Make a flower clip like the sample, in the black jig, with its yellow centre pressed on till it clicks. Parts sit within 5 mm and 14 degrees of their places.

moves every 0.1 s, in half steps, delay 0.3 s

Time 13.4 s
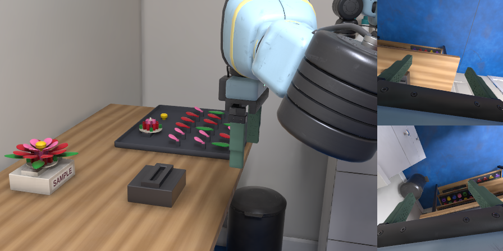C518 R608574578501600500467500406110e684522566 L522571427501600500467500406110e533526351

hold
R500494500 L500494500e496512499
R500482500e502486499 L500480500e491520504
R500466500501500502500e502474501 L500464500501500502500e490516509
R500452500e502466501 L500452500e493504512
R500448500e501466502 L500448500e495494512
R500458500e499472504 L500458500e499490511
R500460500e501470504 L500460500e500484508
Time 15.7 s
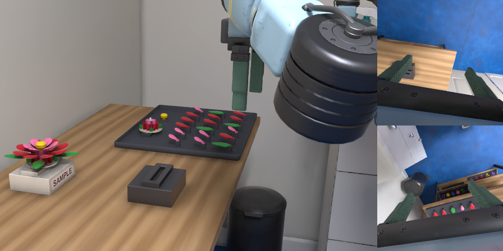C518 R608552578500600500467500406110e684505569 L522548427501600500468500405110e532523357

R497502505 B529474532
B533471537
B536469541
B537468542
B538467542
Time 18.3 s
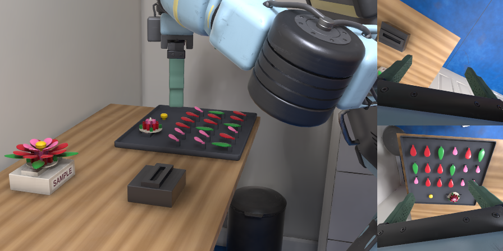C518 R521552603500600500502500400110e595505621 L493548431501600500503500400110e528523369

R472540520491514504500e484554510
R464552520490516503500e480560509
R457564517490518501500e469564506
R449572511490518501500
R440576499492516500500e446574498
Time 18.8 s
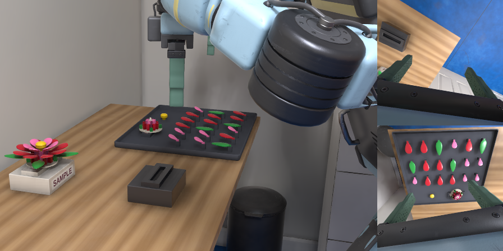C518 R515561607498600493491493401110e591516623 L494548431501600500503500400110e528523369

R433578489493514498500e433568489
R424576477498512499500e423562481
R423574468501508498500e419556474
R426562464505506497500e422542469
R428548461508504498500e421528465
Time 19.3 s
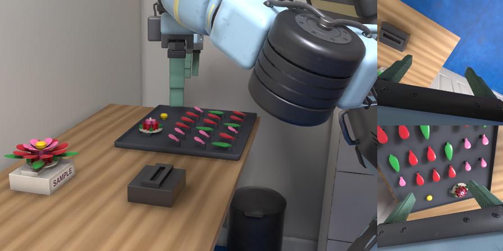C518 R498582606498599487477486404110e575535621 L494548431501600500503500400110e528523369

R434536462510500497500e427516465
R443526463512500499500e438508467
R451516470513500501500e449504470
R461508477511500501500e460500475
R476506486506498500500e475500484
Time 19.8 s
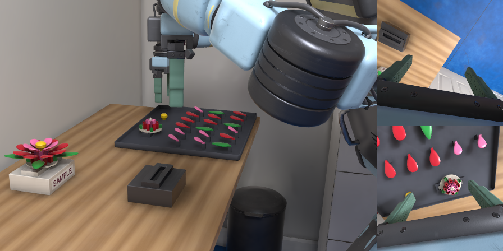C518 R480594597501600493474493404110e558542613 L493548431501600500503500400110e528523369

R488500493
R498500499502500499500
hold
hold
R495526497500500500460 L516496481500498500500e517482477
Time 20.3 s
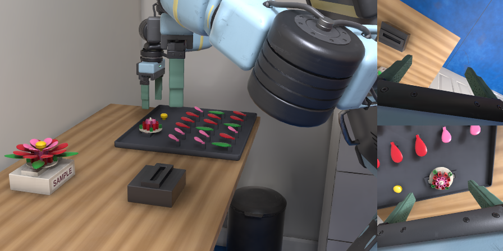C518 R473595592500600500475500403110e548542608 L493548431501600500503500400110e528523369

R491550496500500500460 L533494462500496500500e537464453
R493554496500500500460 L546490449500492500500e552462439
R498546501501500502472 L555486442500490500500e560460439
R502542499 L562486436500490500500e573462433
R500530500 L563482434500488500500e576476436
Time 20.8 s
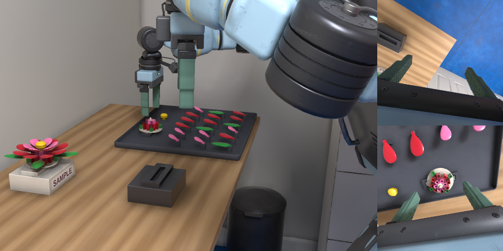C518 R472602592501600500475500403083e547545606 L498547426500600500505500400110e532519364

R500520500 L563484432501486498500e574496443
R498510501500500500483 L563484432499488498500
R500506500 L563486432500488500500
R502502499 L561486434500488500500
R502496499 L555486442499488498500
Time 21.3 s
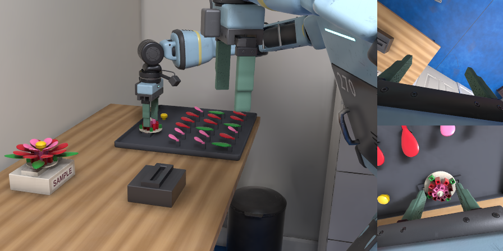C518 R471611592500600500475500403055e547548605 L515542408500600501516501401110e551512347

R500488500500500500495 L545490451499490498500
R501474502 L533494462498494501500
R501462498 L523496475498496501500
R503460479 L512498489
R504464453
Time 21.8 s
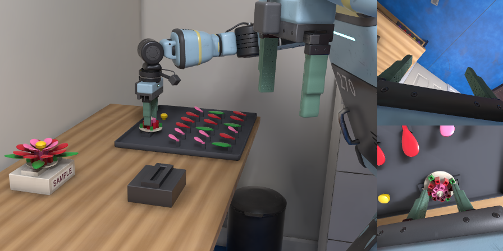C518 R472609592500600500475500403049e547548605 L530539392500600500527500404110e571516336

R506468430
R510472413
R511478402
R512482396e471502477
R513486391e468502471
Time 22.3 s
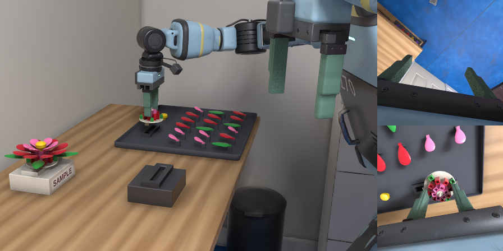C518 R473599577500600501475500403049e545546604 L532539389500600500528500404110e576517334

R513488393
R513490393
R513492393
R511494392
R513496391e458508443
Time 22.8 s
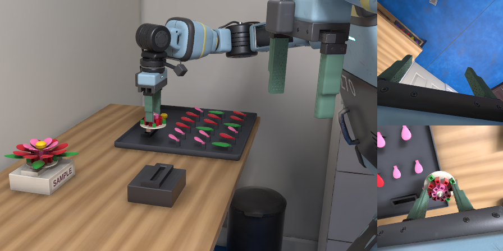C518 R476595551500600501475500403049e538547598 L532539389500600500528500404110e575516334

R513498391e459506438
R513500393e462508434
R513504391498500499500e464510427
R512506396
R511508406
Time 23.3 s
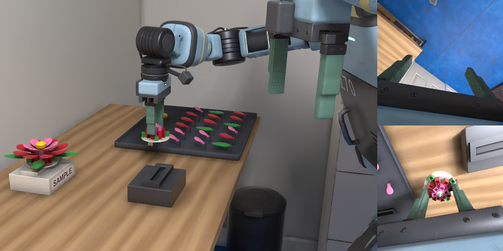C518 R480594521500600501475500403049e527550583 L532539389500600500528500404110e575517334

R508510421
R508510442
R505510464 L500500500
R502506483
hold
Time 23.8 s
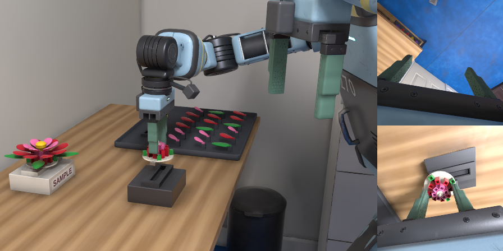C518 R483596495500600500475500403049e519553563 L532539389500600500528500404110e575516334

R500500500
hold
R499500498
R499502490
R499506482
R499510482501500502500
R501510487
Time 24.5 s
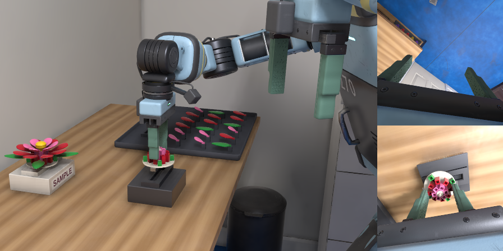C518 R483597492500600500475500403049e518554559 L532539389500600500528500404110e575517334

R500512494
R499512498
R500512500
R500512500
R500510500
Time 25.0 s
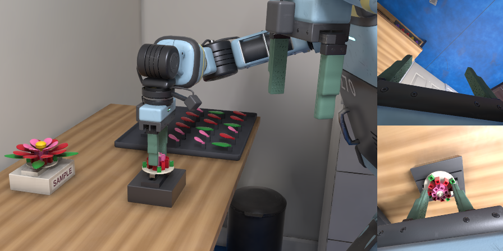C518 R483600488499600500475500403049e518555556 L532539389500600500528500404110e575517334

R498506501
R500504500
hold
hold
R500504500500500500510
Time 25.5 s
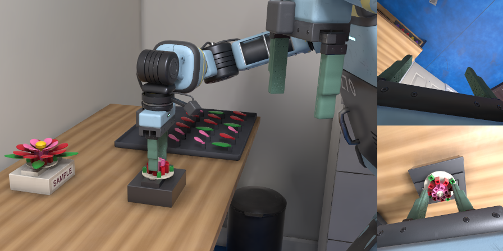C518 R483602488499600500475500403049e519556556 L532539389500600500528500404110e575516334

R500504500500500500509
hold
hold
R500494500
R500482500
R500468500
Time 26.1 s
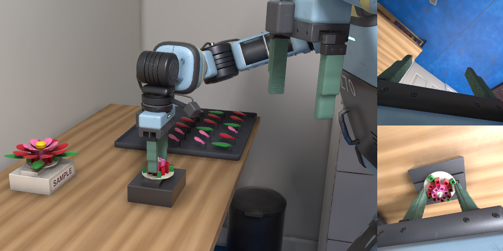C518 R483602488499600500475500403058e519556556 L532539389500600500528500404110e575517334

R500456500e491476504
R507456513500500500496e494476516
R519468534e500472541
R535482555499500498495e511476567
R546496573e526492582
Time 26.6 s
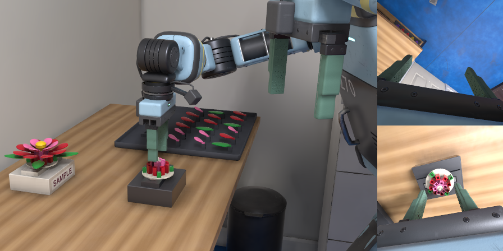C518 R483595488499600500475500403058e517553556 L532539389500600500528500404110e575517334

R553506583499500498497e538506589
R557512591499500498500e547508593
R557518592499500496496
R557522592
R557524592501500498496
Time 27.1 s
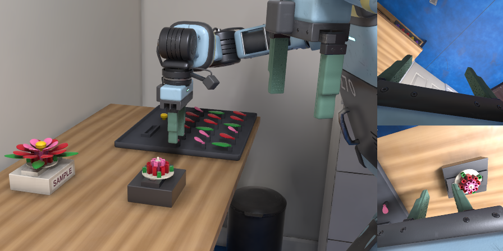C518 R494592506500600499475499403047e522549574 L532539389500600500528500404110e576517334

R557526592501500498500
R557528591501500496497
R557530591
R553530583499500498500
R545528571499500498500
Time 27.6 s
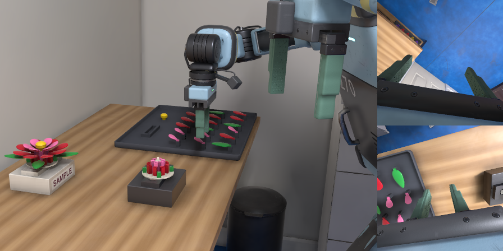C518 R511599532502600499475500403036e541550599 L532539389500600500528500404110e575517334

R535524555
R522520538
R512514522
R504506509499500498500
hold
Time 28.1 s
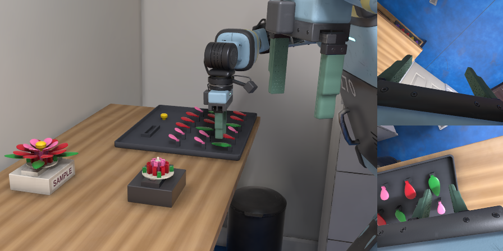C518 R523606551504600499475500403036e563545615 L532539389500600500528500404110e575517334

R500500500
hold
R500510500
R500528500
R500534500500498500500
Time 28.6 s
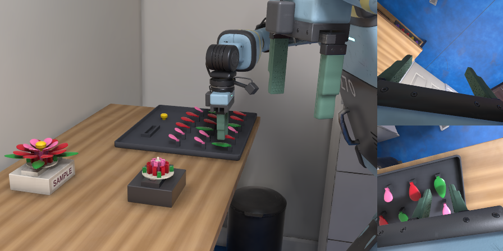C518 R524607553504600499475500403036e566544617 L532539389500600500528500404110e575517334

R499526498e495504497
R500514500
R500506500
hold
R500500500
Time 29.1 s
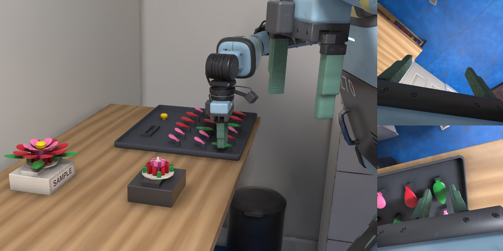C518 R524614553504600499476500403036e565545616 L532539389500600500528500404110e575517334

R500500500500500500481
hold
hold
hold
R500496500
R500488500
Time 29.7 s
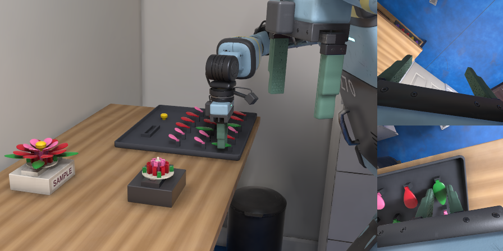C518 R524614553504600499476500403022e566545616 L532539389500600500528500404110e575517334

R500478500500500500497
R500468500
R492462492500500500497
R479462475500498500500
R463464454500494500500
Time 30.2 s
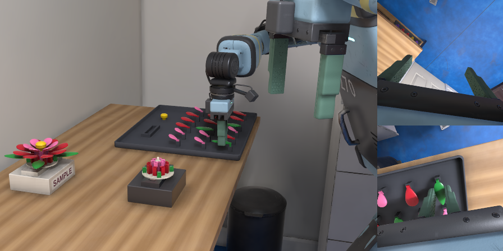C518 R524612553504600499476500403020e566545616 L532539389500600500528500404110e575517334

R451468439502490501500
R444472428502488501500
R438474423501488502500e415514436
R435476420499486502500e418506431
R435478418499486502500
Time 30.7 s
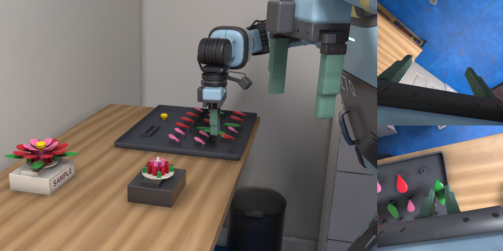C518 R515601542504600500481500402020e550548607 L532539389500600500528500404110e575517334

R435482418501486502500
R435482418501486504500
R435486418499486504500
R433488416499486502500
R433490418501486502500
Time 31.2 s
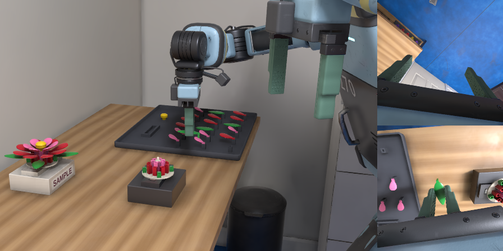C518 R497595520502600500494500400020e529549586 L532539389500600500528500404110e575517334

R434494416499486504500
R438500421499488504500
R445504432499488504500e475482422
R457506447499490502500
R470508464499494502500
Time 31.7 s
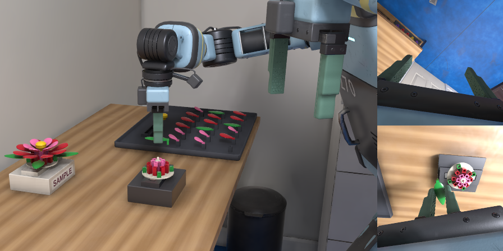C518 R479592497500600500508500400020e517547560 L532539389500600500528500404110e575517334

R483510482
R492504494
hold
hold
R500514500501498502500
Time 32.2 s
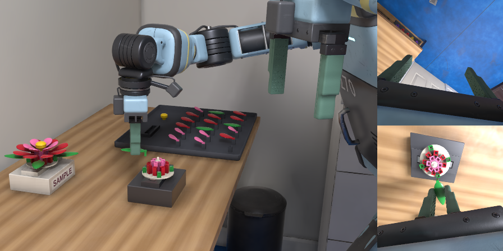C518 R470594486499600500514500401020e514545550 L532539389500600500528500404110e575517334

R498526501
R501528502501498502500
R500522500
R500518500
R500516500
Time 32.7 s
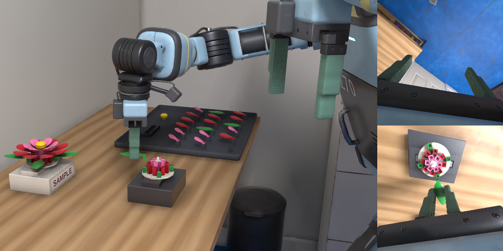C518 R470597486498600500515500401020e515547550 L532539389500600500528500404110e575517334

R500514500
R500512500
R500506500
R500502500
hold
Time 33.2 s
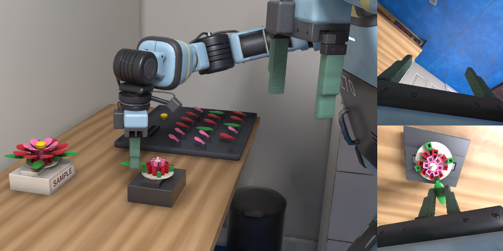C518 R470602486497600500515501401020e515549550 L532539389500600500528500404110e575517334

hold
R500500500500500500509
hold
hold
hold
R500496500
